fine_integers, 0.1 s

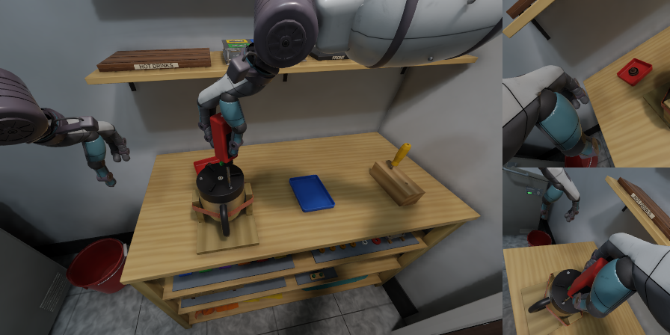R 575 -19 363, -3 -1 -100, 72 69 -3, 35, tips 28 30 153, 30 87 155, 5 84 154. L 637 269 279, 1 -1 -100, -100 -1 -1, 74, tips 21 -11 153, 30 -105 155, 6 -105 155. Base. Head -10 42. Camera 203 -14 618, 73 -13 -67, -17 -99 0
57474,-1935,36328,-12291,-28620,345,3472,2756,3042,15303,2966,8666,15483,519,8442,15384,63742,26948,27850,-22271,22148,-159,7372,2104,-1105,15311,2993,-10507,15477,585,-10527,15456,0,0,0,-1734,7342

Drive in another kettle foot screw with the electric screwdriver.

57442,-1964,36385,-12303,-28608,345,1936,2762,6942,13903,2929,6015,14657,523,7352,14906,63724,26927,27844,-22270,22148,-159,7366,2118,-1105,15317,2990,-10526,15478,588,-10528,15408,4,-1,0,-1761,7344
